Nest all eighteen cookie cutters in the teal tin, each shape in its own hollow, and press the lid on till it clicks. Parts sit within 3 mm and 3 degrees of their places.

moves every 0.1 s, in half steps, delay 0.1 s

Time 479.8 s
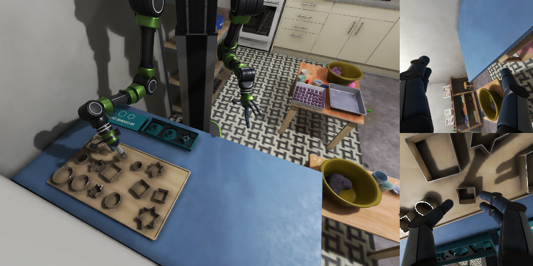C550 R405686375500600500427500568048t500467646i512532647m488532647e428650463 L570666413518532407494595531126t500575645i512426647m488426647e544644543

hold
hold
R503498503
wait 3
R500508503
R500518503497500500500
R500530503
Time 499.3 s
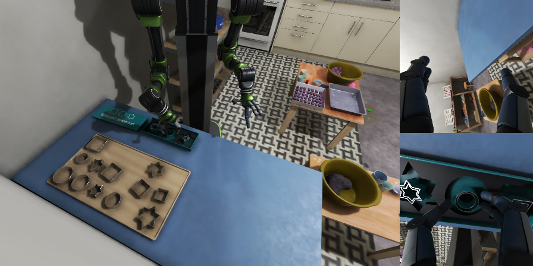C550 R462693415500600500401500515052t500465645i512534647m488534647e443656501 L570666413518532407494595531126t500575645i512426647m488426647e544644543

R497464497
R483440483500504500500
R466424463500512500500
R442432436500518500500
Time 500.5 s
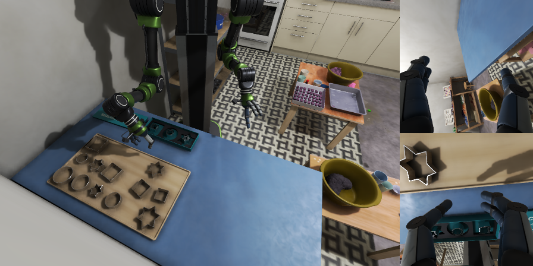C550 R433679381501600501409500542053t500465645i512534647m488534647e437653469 L570666413518532407494595531126t500575645i512426647m488426647e544644543

R401498392499526502500
R401498395499526502500
R401498395499526502500
R402496393497526503500
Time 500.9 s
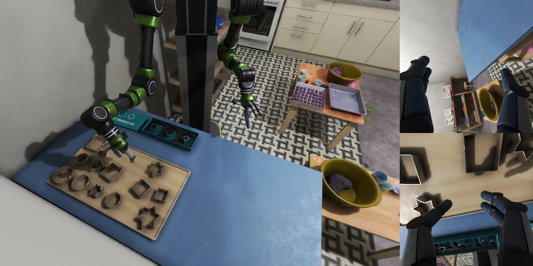C550 R415680360501600501417500556053t500465645i512534647m488534647e427643449 L570666413518532407494595531126t500575645i512426647m488426647e544644543

R402498393497526503500
R402500393496526502500
R405504396497526500500
R416516408497520500500
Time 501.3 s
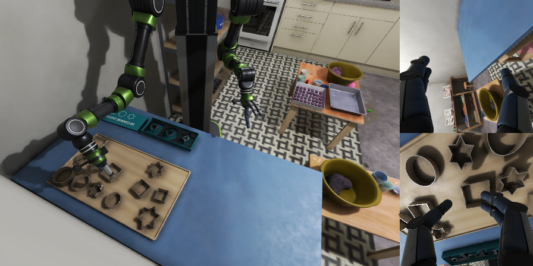C550 R401680344501600501425500566053t500465645i512534647m488534647e421634437 L570666413518532407494595531126t500575645i512426647m488426647e544644543

R433528425499514502500
R457532455
R480526477
hold
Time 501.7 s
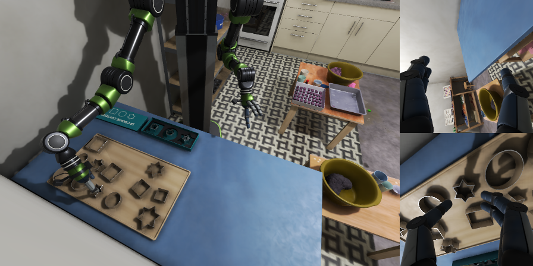C550 R391684332501600501431500572053t500465645i512534647m488534647e413618424 L569666413518532407494595531126t500575645i512426647m488426647e544644543

hold
R502500501
hold
hold
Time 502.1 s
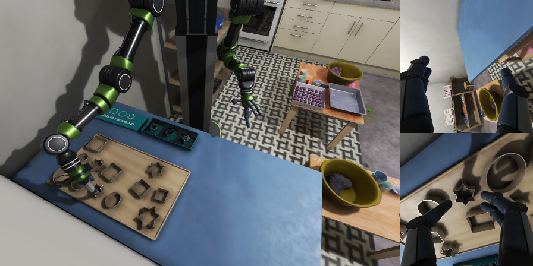C550 R390686332500600500431500572053t500465645i512534647m488534647e412616423 L570666413518532407494595531126t500575645i512426647m488426647e544644543

hold
R503508500499500502500
R503518500
R503530500
R503536500
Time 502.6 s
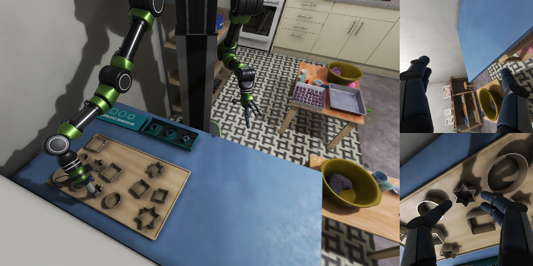C550 R390687332500600500431500572053t500465645i512534647m488534647e412615422 L569666413518532407494595531126t500575645i512426647m488426647e544644543

R502532501
R502520501
hold
hold
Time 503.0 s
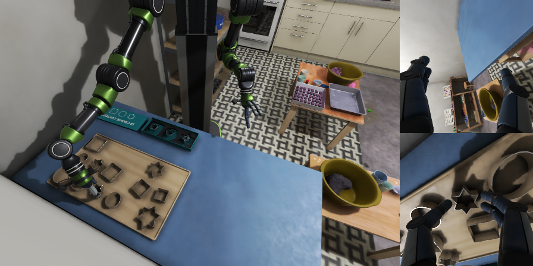C550 R390693331500600500431500572053t500465645i512534647m488534647e411612420 L569666413518532407494595531126t500575645i512426647m488426647e544644543

hold
hold
Rt500505501i500495500m500494500
hold
Rt500505500i500495500
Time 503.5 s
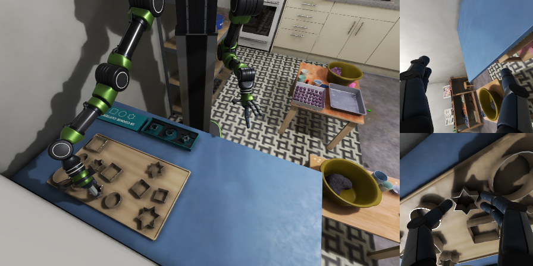C550 R390693331500600500431500572046t500468646i512531647m488531647e411611420 L569666413518532407494595531126t500575645i512426647m488426647e544644543

Rt500506500i500494500m500494500
Rt500506500i500494500m500494500
Rt500501500i500499500m500498500
Rt500504499i500497499m500497499
Rt500507497i500494498m500495498
Rt500508497
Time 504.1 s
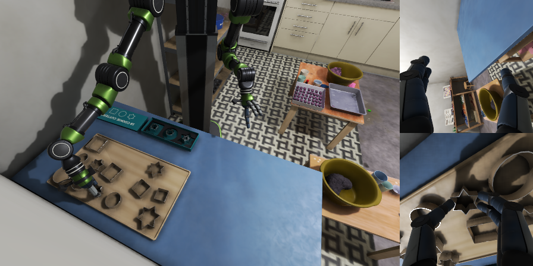C550 R390693331500600500431500572040t500470646i512529647m488527647e411611420 L570666413518532407494595531126t500575645i512426647m488426647e544644543

Rt500508498i500493499m500494499
Rm500494499
hold
hold
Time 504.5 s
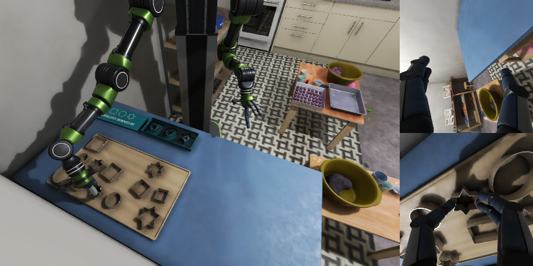C550 R390693331500600500431500572039t500471645i512528647m488527647e411611420 L569666413518532407494595531126t500575645i512426647m488426647e544644543

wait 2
R502482501
R505464504
R516434512500496500500
R534416528500494500500
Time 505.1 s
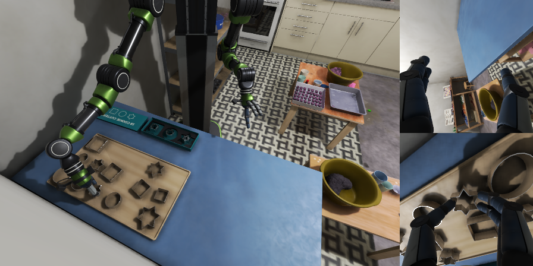C550 R390690331500600500431500572039t500471645i512528647m488527647e411613421 L569666413518532407494595531126t500575645i512426647m488426647e544644543

R563424550500490500500
R590446571500488500500
R609472585500488500500
R618488590501486498500
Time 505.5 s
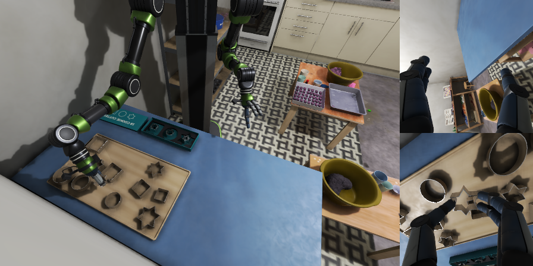C550 R403678341500600499426501568039t500471645i512528647m488527647e420631434 L570666413518532407494595531126t500575645i512426647m488426647e544644543

R619496591501486498500
R621498590503486500500
R621500590503486500500
R621500590501486498500
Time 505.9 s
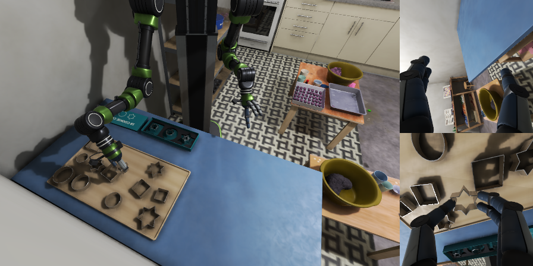C550 R419678354500600499422500562039t500471645i512528647m488527647e428641444 L570666413518532407494595531126t500575645i512426647m488426647e544644543

R619500591501486498500
R618500590501484498500
R618500590501484498500
R619500589501486498500
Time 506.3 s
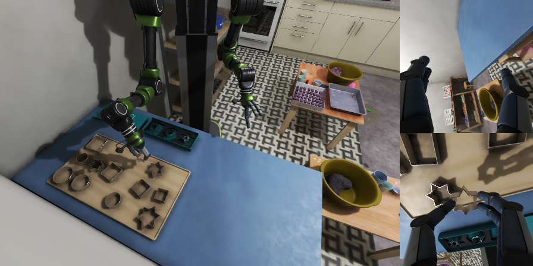C550 R438678369500600499417500556039t500471645i512528647m488527647e436649458 L570666413518532407494595531126t500575645i512426647m488426647e544644543

R619500589501486498500
R618500590501486498500
R616500589501486498500
R616500589501486498500
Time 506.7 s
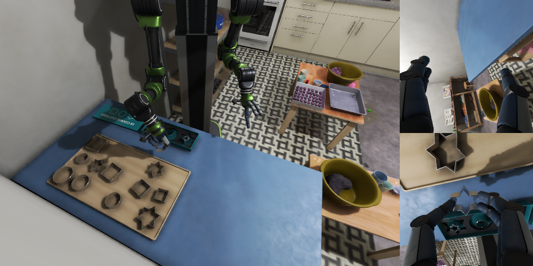C550 R460678385500600499412500548039t500471645i512528647m488527647e443654474 L570666413518532407494595531126t500575645i512426647m488426647e544644543

R616502589501486498500
R615506587501486498500
R600520577501488498500
R581532563
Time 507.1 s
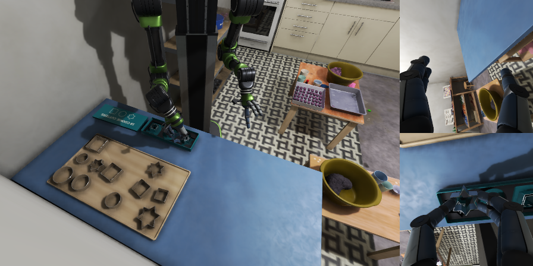C550 R478679399500600500409500541039t500471645i512528647m488527647e445656485 L570666413518532407494595531126t500575645i512426647m488426647e544644543

R551534542
R526528522
hold
R503508503
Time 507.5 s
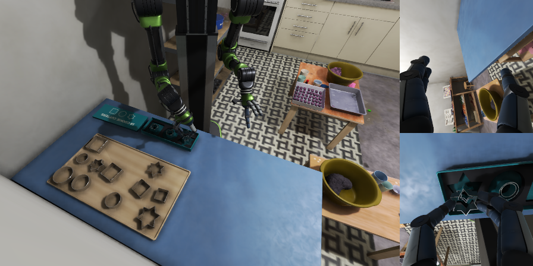C550 R484684405500600500408500540039t500471645i512528647m488527647e444656489 L570666413518532407494595531126t500575645i512426647m488426647e544644543

hold
hold
hold
R499498502
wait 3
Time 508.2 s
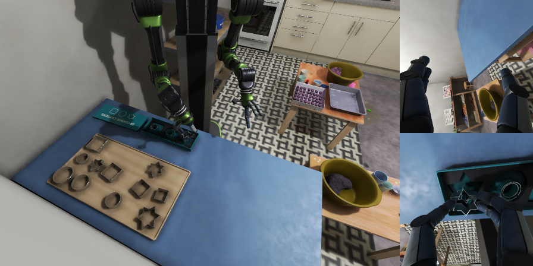C550 R484684405500600500408500540039t500471645i512528647m488527647e444656489 L570666413518532407494595531126t500575645i512426647m488426647e544644543

hold
R499500502
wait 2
R497508500499498502500
R497518500
R497528500497496503500
R499532502
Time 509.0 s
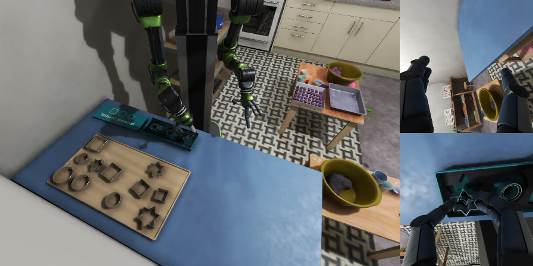C550 R484687404500600500408500539039t500471645i512528647m488527647e444656490 L570666413518532407494595531126t500575645i512426647m488426647e544644543

R499534502
R500532503
R499524502
R499514502
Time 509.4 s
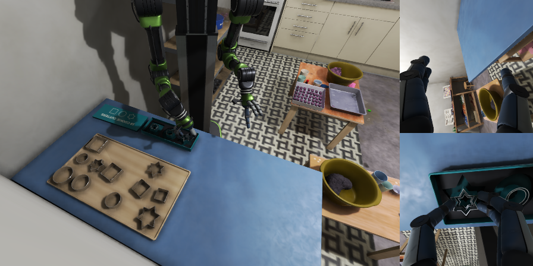C550 R484692404499600499407499538039t500471645i512528647m488527647e443656492 L570666413518532407494595531126t500575645i512426647m488426647e544644543

R499506502
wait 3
Rt500503499i500496499m500497499
Rt500501500i500499500m500499500
Rt500498500i500502500m500502500
Rt500497500i500503500m500503500
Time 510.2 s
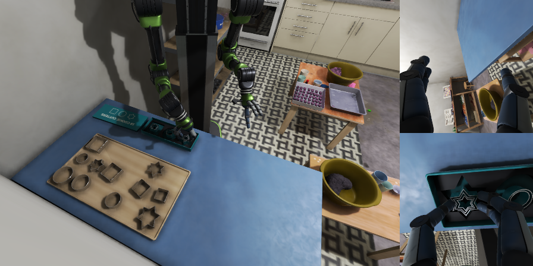C550 R484693404499600499408499538041t500470645i512529647m488527647e443656492 L570666413518532407494595531126t500575645i512426647m488426647e544644543

Rt500496500i500504500m500504500
Rt500492500i500508500m500509500
Rm500509500
hold
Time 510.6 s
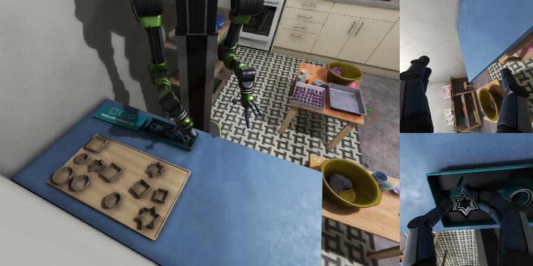C550 R484693404499600499408499538052t500464645i512534647m488533647e443656492 L570666413518532407494595531126t500575645i512426647m488426647e544644543

Ri500503499
Rt500499500
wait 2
R502492501
R502476501
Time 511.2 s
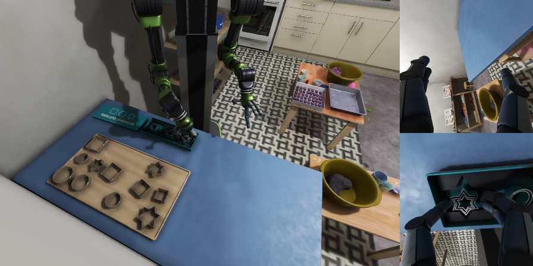C550 R484693404499600499408499538060t500461645i512539646m488538647e443656492 L570666413518532407494595531126t500575645i512426647m488426647e544644543

R498452490
R490428472500498500500
R481424440
R471440408501496498500
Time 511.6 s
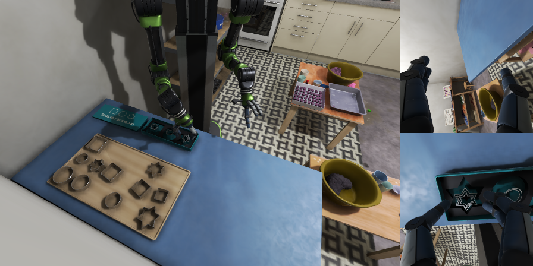C550 R483684401499600499407500537060t500461645i512539646m488538647e445656486 L570666413518532407494595531126t500575645i512426647m488426647e544644543

R464466383503494500500
R460484369501492498500
R459492365500494500500
R459496365500494500500
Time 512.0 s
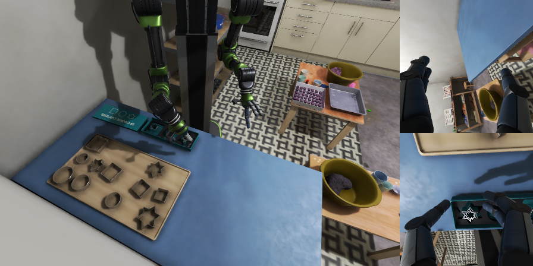C550 R478680383500600500406500535060t500461645i512539646m488538647e447653471 L570666413518532407494595531126t500575645i512426647m488426647e544644543

R457496367499494502500
R459496368498494499500
R457496367498494499500
R459496365498494499500
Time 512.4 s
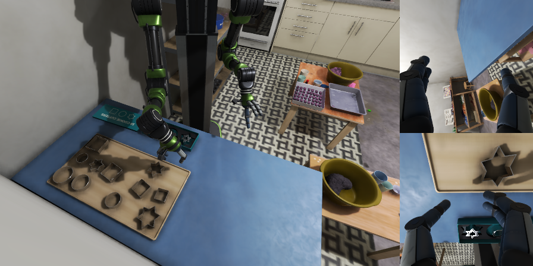C550 R472680361500600501405500531060t500461645i512539646m488538647e447646451 L570666413518532407494595531126t500575645i512426647m488426647e544644543

R459498365497494500500
R459502365497494500500
R464512378
R468524397497496500500
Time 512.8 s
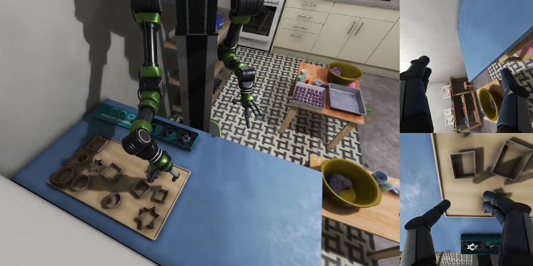C550 R466680338500600501404500528060t500461645i512539646m488538647e446632431 L570666413518532407494595531126t500575645i512426647m488426647e544644543

R478532431
R488528463
R493520486
hold
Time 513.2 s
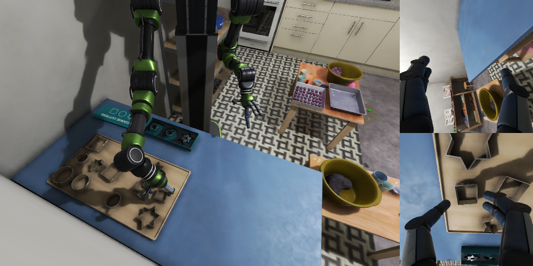C550 R463685326500600500404500527060t500461645i512539646m488538647e444616417 L570666413518532407494595531126t500575645i512426647m488426647e544644543

R500502500
R502500501500500500500
hold
R500498503
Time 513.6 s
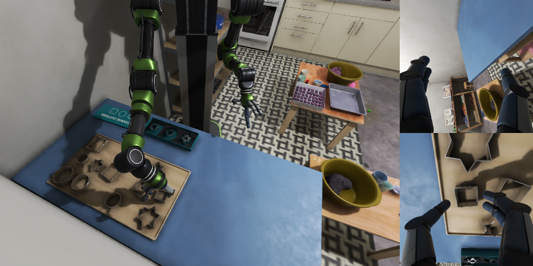C550 R462686326500600500404500527060t500461645i512539646m488538647e444615416 L570666413518532407494595531126t500575645i512426647m488426647e544644543

R500500503
R500508506
R502518507
R502530507
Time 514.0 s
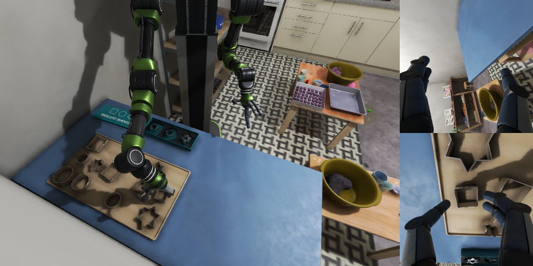C550 R462687326500600500404500527060t500461645i512539646m488538647e444615416 L570666413518532407494595531126t500575645i512426647m488426647e544644543

R502536504
R500530503
R500520503
hold
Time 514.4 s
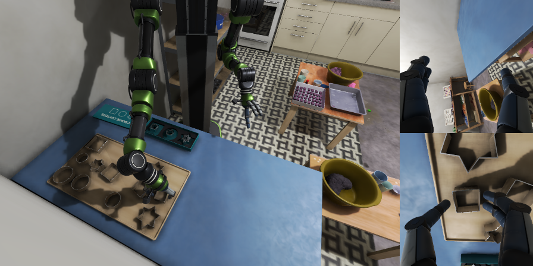C550 R463692326500600500404500526060t500461645i512539646m488538647e444613414 L570666413518532407494595531126t500575645i512426647m488426647e544644543

hold
hold
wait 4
R500496506
hold
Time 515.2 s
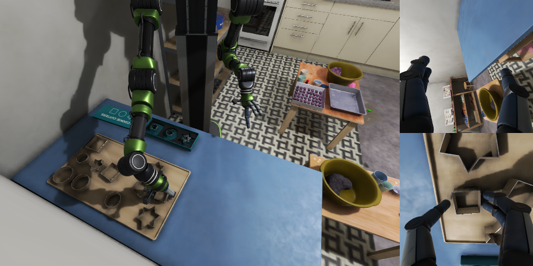C550 R463693326500600500404500527060t500461645i512539646m488538647e444612414 L570666413518532407494595531126t500575645i512426647m488426647e544644543

hold
R500498503
hold
hold
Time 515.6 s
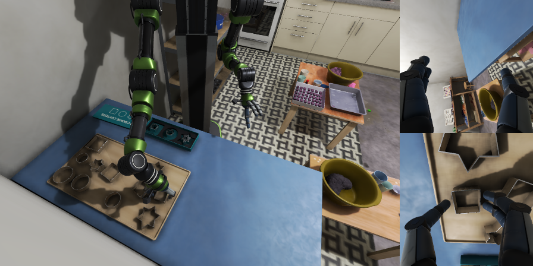C550 R463693327500600500404500526060t500461645i512539646m488538647e444613414 L570666413518532407494595531126t500575645i512426647m488426647e544644543

Rt500505500i500495500m500495500
hold
Rt500505500i500495500m500495500
Rt500505500i500495500m500495500
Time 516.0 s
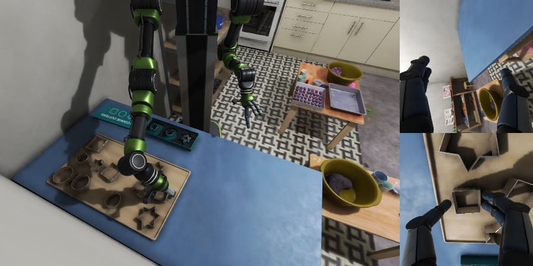C550 R463693326500600500404500527054t500464645i512536646m488535647e444613414 L570666413518532407494595531126t500575645i512426647m488426647e544644543

Rt500505500i500495500m500494500
Rt500505500i500495500
Rt500502500i500499500m500498500
Rt500505499i500497500m500496499
Rt500507498i500496499m500495498
hold
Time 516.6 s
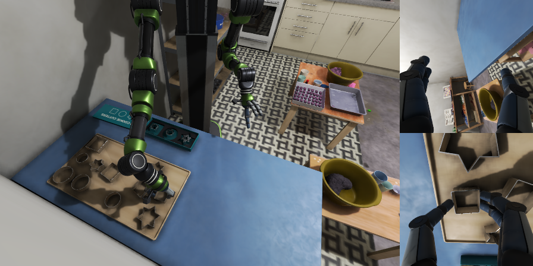C550 R463693326500600500404500527047t500468646i512532647m488532647e444613414 L570666413518532407494595531126t500575645i512426647m488426647e544644543

Rt500507499i500494499m500494499
Rm500493499
hold
hold
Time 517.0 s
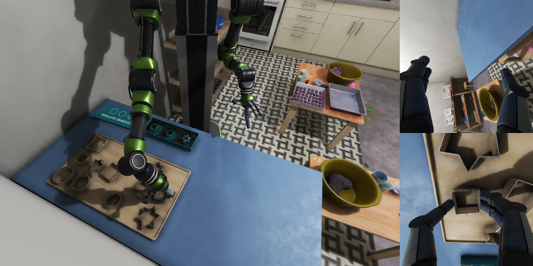C550 R463693326500600500404500527046t500469645i512532646m488532647e444613414 L570666413518532407494595531126t500575645i512426647m488426647e544644543

R500482503
R499466504
R497438516
R492420536500502500500
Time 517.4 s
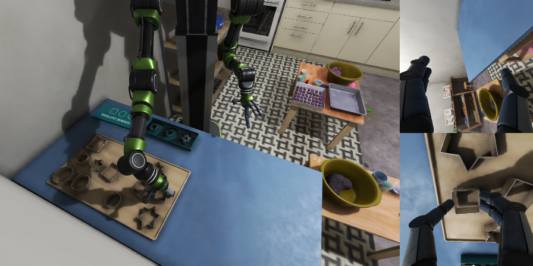C550 R463690326500600500404500526046t500468646i512532646m488531647e444616417 L570666413518532407494595531126t500575645i512426647m488426647e544644543

R486424570500504500500
R478444603
R473470628502506501500
R471486637503506500500
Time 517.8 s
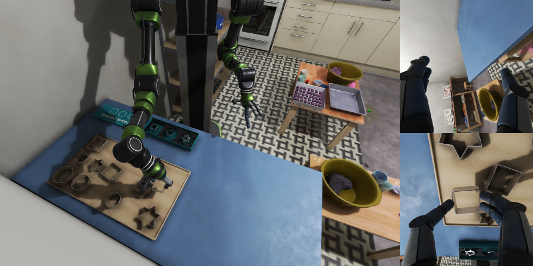C550 R460679337500600499404500528046t500468646i512532646m488531647e443633431 L570666413518532407494595531126t500575645i512426647m488426647e544644543

R471496639503506500500
R471500639503506500500
R471502639
R471502639500504500500
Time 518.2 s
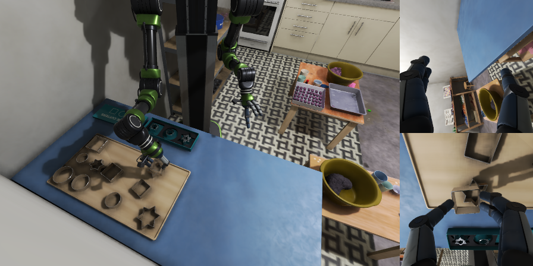C550 R455678357500600499405500531046t500468646i512532646m488531647e441643446 L570666413518532407494595531126t500575645i512426647m488426647e544644543

R471500639501506498500
R471500639503506500500
R471500639503506500500
R471502639
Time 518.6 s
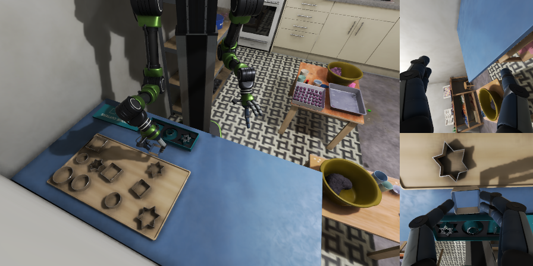C550 R450678379500600499406501534046t500468646i512532646m488531647e440652466 L570666413518532407494595531126t500575645i512426647m488426647e544644543

R471502639502506501500
R469502638
R469504638502506501500
R470510634501506498500
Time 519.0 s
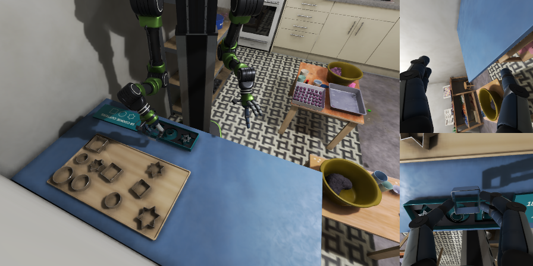C550 R444678401500600499407500537046t500468646i512532646m488531647e442656486 L570666413518532407494595531126t500575645i512426647m488426647e544644543

R476522615
R482534590
R491534556
R496528529502500501500
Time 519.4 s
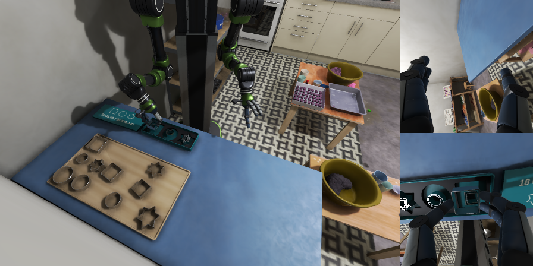C550 R440681421501600499408501539046t500468646i512532646m488531647e446655505 L570666413518532407494595531126t500575645i512426647m488426647e544644543

hold
hold
R499502502
hold
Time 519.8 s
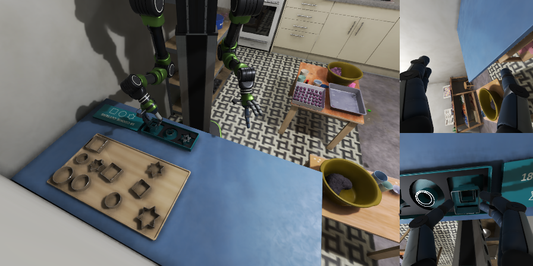C550 R439684424500600500408500539046t500468646i512532646m488531647e448655509 L570666413518532407494595531126t500575645i512426647m488426647e544644543

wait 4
R501500498
hold
hold
hold
R500500500
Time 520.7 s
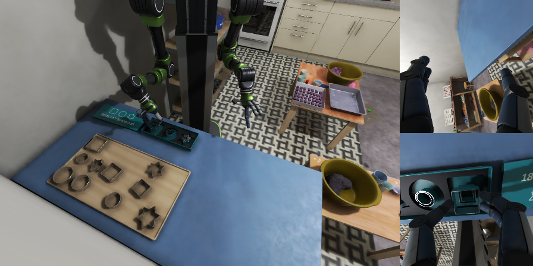C550 R439685424500600500408500539046t500468646i512532646m488531647e448655509 L570666413518532407494595531126t500575645i512426647m488426647e544644543

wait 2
R499508502497500500500
R500516503
R500526503497500500500t500507498m500495499
R500530503
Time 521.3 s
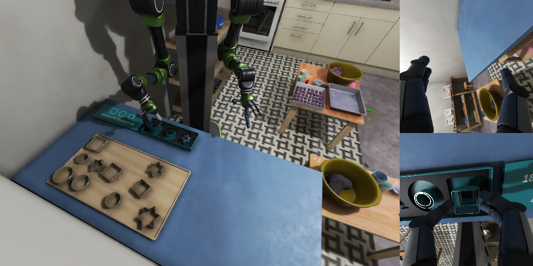C550 R439687424500600499408501539046t500469645i512532646m488531647e448654510 L570666413518532407494595531126t500575645i512426647m488426647e544644543

R500532503
R500530503
R502524501
R500514500
